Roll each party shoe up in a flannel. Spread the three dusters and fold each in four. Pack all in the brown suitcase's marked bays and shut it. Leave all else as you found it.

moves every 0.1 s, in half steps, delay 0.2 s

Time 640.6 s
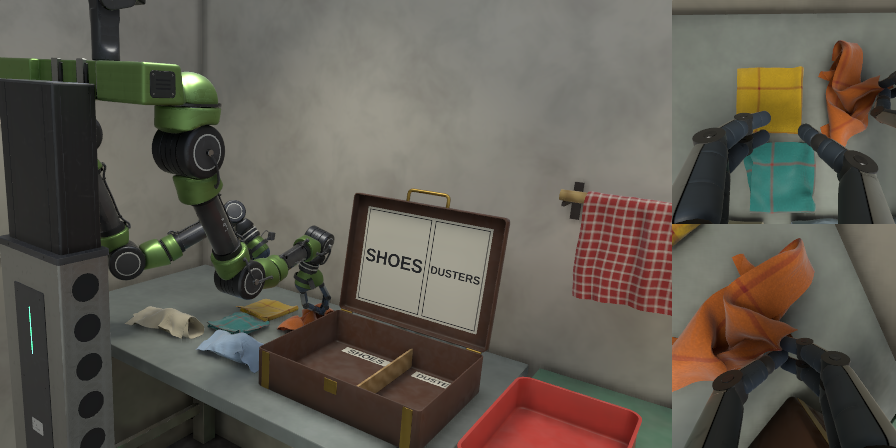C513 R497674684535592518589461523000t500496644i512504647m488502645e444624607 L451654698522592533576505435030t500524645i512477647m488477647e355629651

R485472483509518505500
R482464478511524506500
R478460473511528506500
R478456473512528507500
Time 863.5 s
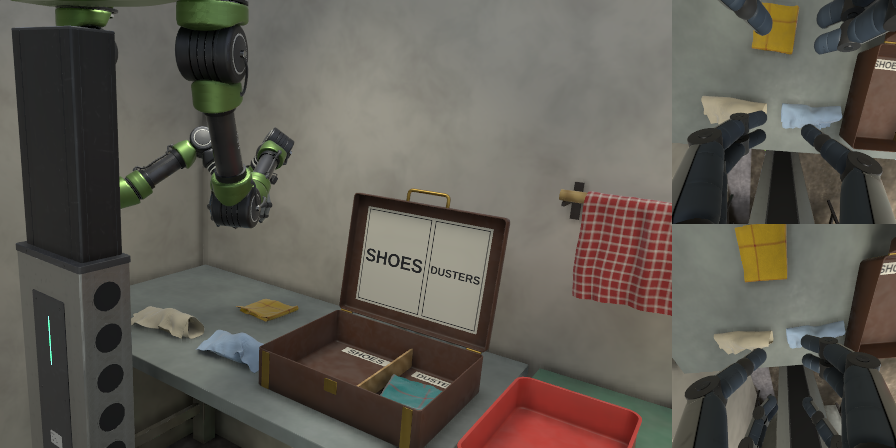C513 R440600681493599490581500441038t500472645i512527647m488527646e444575595 L426600661508599510581499442038t500528645i512473647m488473647e343582622

hold
hold
hold
hold
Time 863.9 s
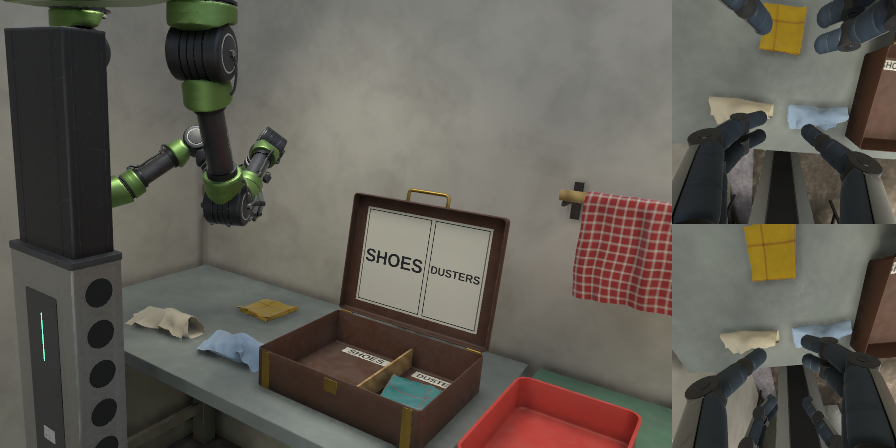C513 R437600683493599490581500441038t500472645i512527647m488527646e439575599 L422600663508599510581500442038t500528645i512473647m488473647e338582627

hold
hold
hold
hold
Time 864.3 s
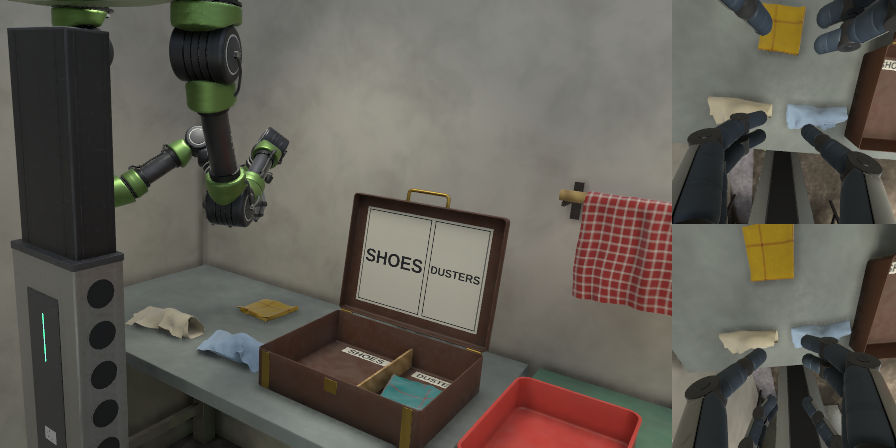C513 R437600683492599490581500441038t500472645i512527647m488527646e439575599 L423600663508599510581500442038t500528645i512473647m488473647e338582626

hold
hold
R500500497 L500502497
R498508499e502508501 L498508499e502508501
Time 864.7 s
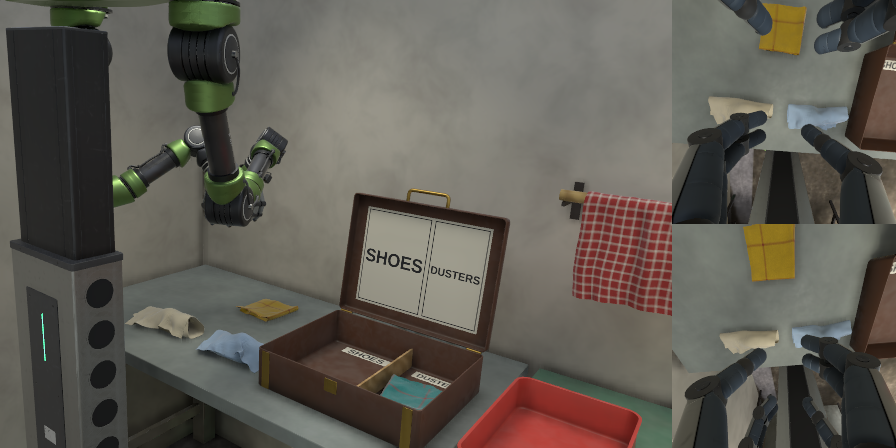C513 R437600683492599490581500441038t500472645i512527647m488527646e439575599 L423600663508599510581500442038t500528645i512473647m488473647e338582626

R498518499e502518501 L498518499e502520501
R498530499e502532501 L498530499e503532502
R500540497e502542501 L500540497e502542501
R500550497e500548500 L500550497e500548500
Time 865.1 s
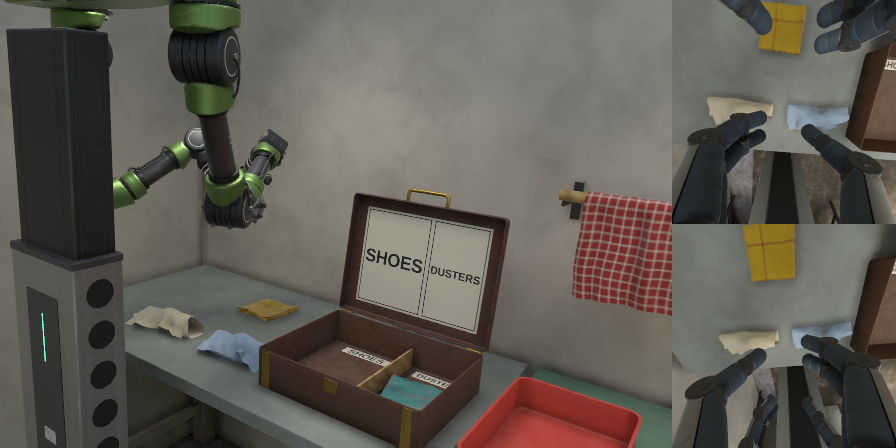C513 R437602683492599490581500441038t500472645i512527647m488527646e439576599 L423602663508599510581500442038t500528645i512473647m488473647e338583626

R500560497e500552497 L500560497e497550498
R500560497e500552497 L500560497e497550498
R500556497e500552500 L498556499e498550499
R500550497e500550500 L498550499e502552501
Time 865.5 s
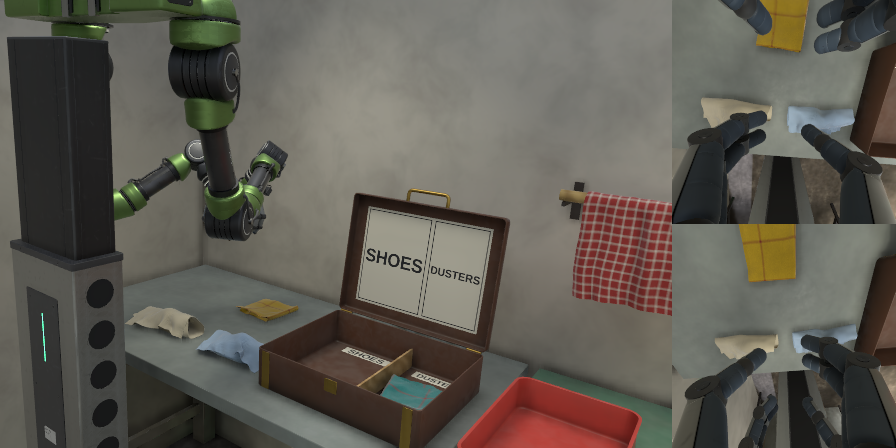C513 R437611683492599490581500441038t500472645i512527647m488527646e439584599 L423612663508599510581500442038t500528645i512473647m488473647e338591626

R498550499e502552501 L498550499e502552501
R498550499e502552501 L500550497e502552501
R498550499e500552503 L500548497e502552501
R500550497e500552500 L500550497e502552501
